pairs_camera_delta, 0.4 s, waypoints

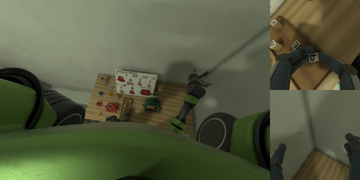R 502 -94 707, 79 -19 58, 45 83 -34, 126, tips 0 -75 146, 12 74 147, -12 74 147. L -76 288 978, 39 -13 91, 43 90 -5, 13, tips 0 15 144, 12 -11 145, -12 -18 146. Base. Head 9 68. Camera 1809, 0 -38 -93

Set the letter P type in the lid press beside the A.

R: position x=+0 y=+0 z=+0 | L: position x=+22 y=-22 z=-36 rotation rx=+1.2 ry=+1.3 rz=+3.4 grip=-13 thumb thumb_x=+0 thumb_y=-6 thumb_z=-2 index index_x=+0 index_y=+2 index_z=-1 middle middle_x=+0 middle_y=+9 middle_z=-2 | base forward=+0 left=+0 turn_left=+0.0
